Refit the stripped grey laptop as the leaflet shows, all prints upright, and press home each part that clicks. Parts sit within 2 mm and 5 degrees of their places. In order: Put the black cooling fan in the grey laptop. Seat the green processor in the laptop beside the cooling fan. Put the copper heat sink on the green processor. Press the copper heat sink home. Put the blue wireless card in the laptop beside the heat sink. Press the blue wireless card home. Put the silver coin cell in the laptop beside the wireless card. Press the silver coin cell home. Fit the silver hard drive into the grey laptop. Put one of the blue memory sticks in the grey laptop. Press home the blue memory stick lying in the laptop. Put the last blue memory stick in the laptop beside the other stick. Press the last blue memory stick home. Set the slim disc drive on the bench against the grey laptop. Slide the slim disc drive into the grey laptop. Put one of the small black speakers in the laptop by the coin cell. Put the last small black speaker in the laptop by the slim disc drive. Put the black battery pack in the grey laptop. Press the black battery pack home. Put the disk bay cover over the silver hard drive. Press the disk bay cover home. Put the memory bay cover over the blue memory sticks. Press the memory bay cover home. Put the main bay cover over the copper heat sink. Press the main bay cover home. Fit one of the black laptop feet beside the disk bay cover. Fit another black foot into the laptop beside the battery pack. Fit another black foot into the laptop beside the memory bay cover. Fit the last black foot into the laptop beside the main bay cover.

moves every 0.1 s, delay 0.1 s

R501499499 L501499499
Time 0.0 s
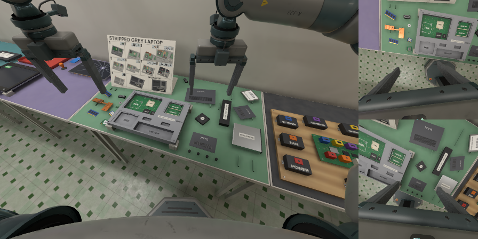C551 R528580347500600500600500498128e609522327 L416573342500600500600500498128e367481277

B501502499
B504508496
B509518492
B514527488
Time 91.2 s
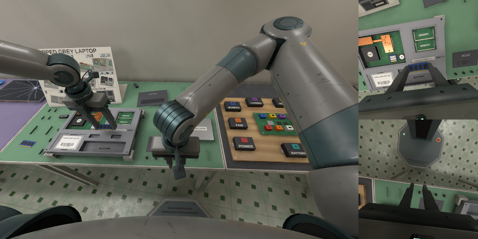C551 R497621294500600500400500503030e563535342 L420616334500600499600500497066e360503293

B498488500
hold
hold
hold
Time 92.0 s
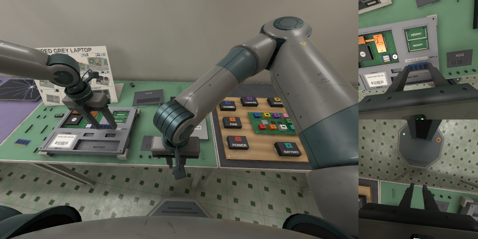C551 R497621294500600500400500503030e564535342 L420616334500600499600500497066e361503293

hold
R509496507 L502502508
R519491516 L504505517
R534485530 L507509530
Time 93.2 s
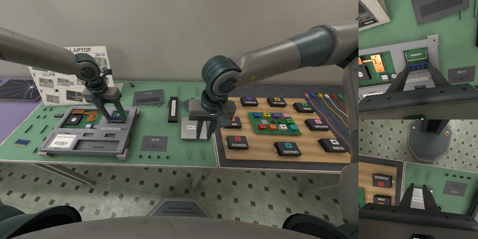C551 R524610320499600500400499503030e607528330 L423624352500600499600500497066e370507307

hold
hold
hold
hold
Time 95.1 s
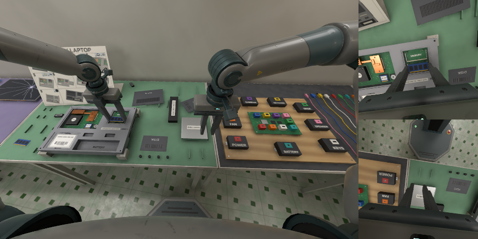C551 R527608322500600500400500503030e610528328 L423625352500600499600500497066e370507308

hold
hold
hold
L501499499501500500510
L501499499501500500504
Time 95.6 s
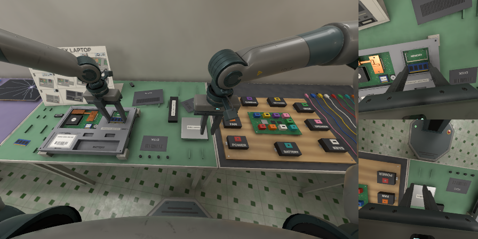C551 R527608322500600500400500503030e610528328 L423626352500600499600500497066e370508308

hold
L500497499
L500495499
hold
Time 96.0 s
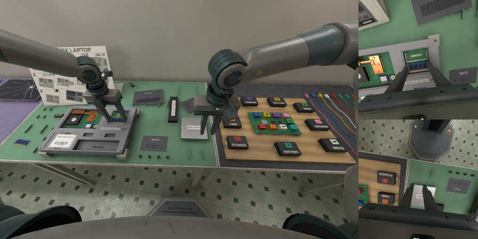C551 R527608322500600500400500503030e610528328 L423626352500600500600500497070e370508308

L500496499500500500500
L501498499
hold
hold
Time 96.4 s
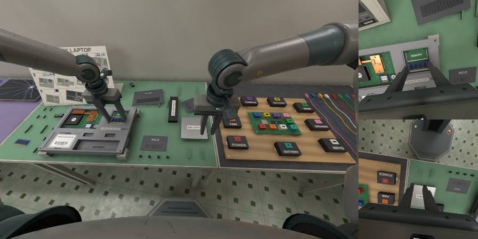C551 R527608322500600500400500503030e610528328 L423625352500600500600500497070e370507307

hold
L501499500500500500460
L501500501500499500460
L501500501500499500462
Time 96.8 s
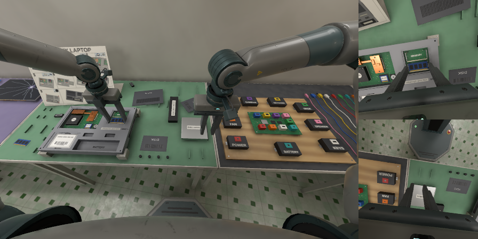C551 R527608322500600500400500503030e610528328 L423625352500600500600500497058e370507308

L500501500
L500505499
L500509499
L501511499
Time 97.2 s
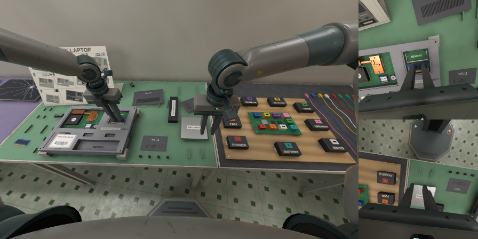C551 R527608322500600500400500503030e610528328 L423626352500600500600500498020e370508308

L501511499
L500515499
L500517499
L500518498
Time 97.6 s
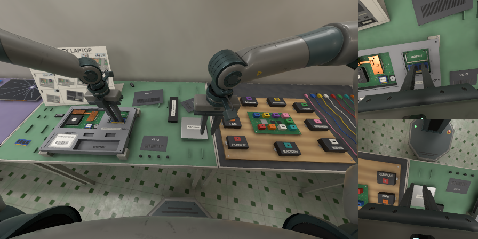C551 R527608323500600500400500503030e610528329 L423627353500600501600500498020e371508310

L500516499
L500511498
L500505498
L500499498
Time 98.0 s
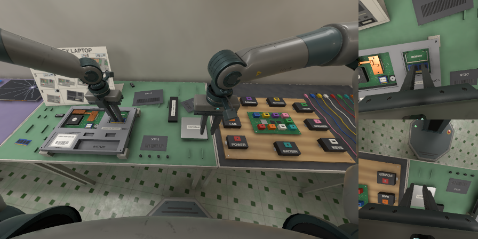C551 R527609323500600500400500503030e610528329 L423628354500600500600500498020e371509311

L500493499
L501484499
L501476499
L501479498
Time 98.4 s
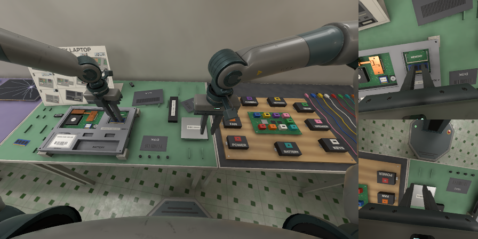C551 R527608323500600500400500503030e610528328 L423626352500600500600500498020e370507308

L501488498
hold
hold
hold
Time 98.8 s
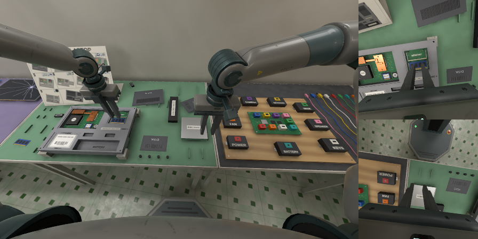C551 R527608323500600500400500503030e610528328 L423621352500600500600500498020e370505306

hold
L500498499
L499498499
L496497501501500501500
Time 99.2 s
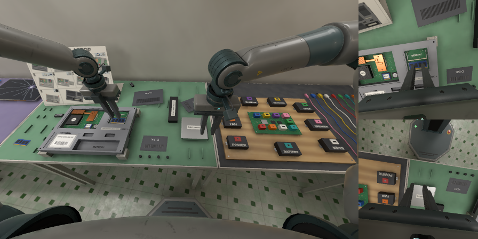C551 R527608322500600500400500503030e610528328 L423621352500600500600500498020e370505306

L492496502
L488493503502499502500
L484491504502499502500
L480489505502499503500
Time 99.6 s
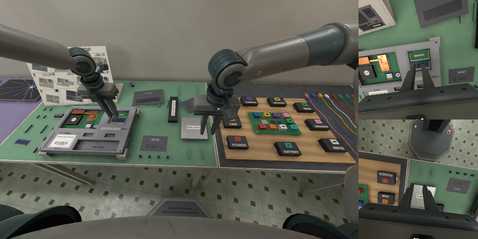C551 R527608322500600500400500503030e610528328 L420619353499600501600501498020e369504305

L475488506503499504500e495493490
L471486507503498504500e495491488
L468483507504498504500e494490485
L464482507503497504500e493490483
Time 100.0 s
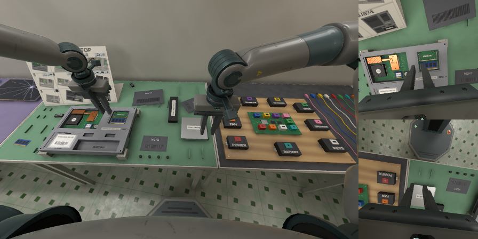C551 R527609322500600500400500503030e610528328 L411616356495600504600505500020e366502300

L461480506504497505500e492490481
L457478505504497505500e491490479
L455476504504497506500e490490477
L451475502504496506500e490491475
